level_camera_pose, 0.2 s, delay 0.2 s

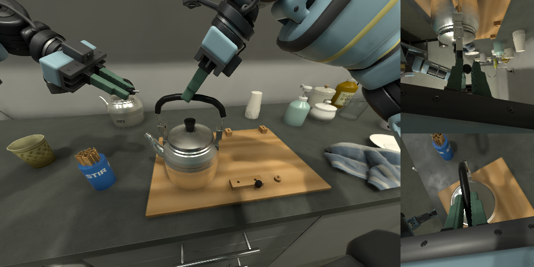R -25 92 289, -56 82 9, 14 -1 99, 13. L -176 94 316, 82 57 4, 13 -26 96, 16. Base. Head -15 34. Camera 346, 0 56 83, 100 0 0
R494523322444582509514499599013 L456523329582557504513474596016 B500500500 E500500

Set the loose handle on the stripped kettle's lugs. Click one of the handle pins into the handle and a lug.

R494525322444582509514499599000 L456523329582557504513474596000 E500499
